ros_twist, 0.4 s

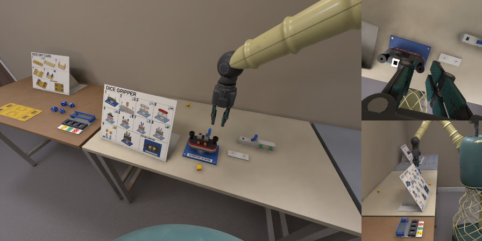R 621 -114 210, 1 0 -100, -23 -97 0, 28. Base. Camera 134 8 605, 76 7 -65, 9 -100 0

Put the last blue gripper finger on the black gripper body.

twist: {linear: {x: 0.068, y: -0.232, z: -0.089}, angular: {x: 0.01, y: 0.02, z: 0.00}}
gripper: {position: 0.028}
cmd_vel: {linear: {x: 0.000, y: 0.000}, angular: {z: 0.000}}
